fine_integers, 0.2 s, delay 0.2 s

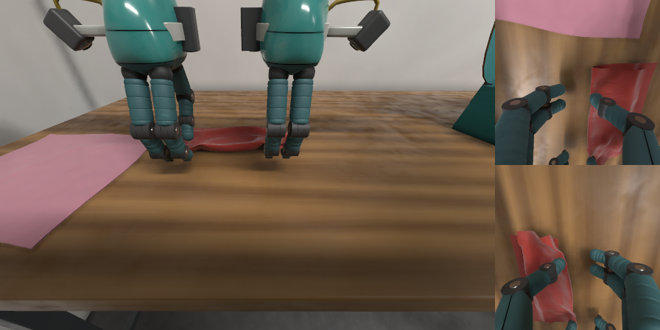R 397 -41 839, 11 0 -99, -99 1 -11, 32, tips 0 -25 145, 12 24 146, -12 24 146. L 390 89 838, 9 1 -100, 100 0 9, 32, tips 0 25 145, 12 -24 146, -12 -24 146. Base. Head 0 35. Camera 185 0 940, 82 0 -57, 0 -100 0
39710,-4102,83863,-21544,21720,-1270,3187,0,-2480,14541,1152,2431,14631,-1152,2403,14618,38995,8905,83809,21812,21803,1054,3196,0,2514,14527,1152,-2429,14634,-1151,-2356,14645,0,0,0,-23,6107

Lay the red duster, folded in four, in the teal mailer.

40326,-4140,85901,-22029,22179,-277,3170,0,-2553,14499,1151,2453,14630,-1151,2432,14617,39628,9594,85869,22239,22224,148,3192,0,2547,14520,1151,-2442,14643,-1152,-2434,14672,-1,-24,0,-30,6106
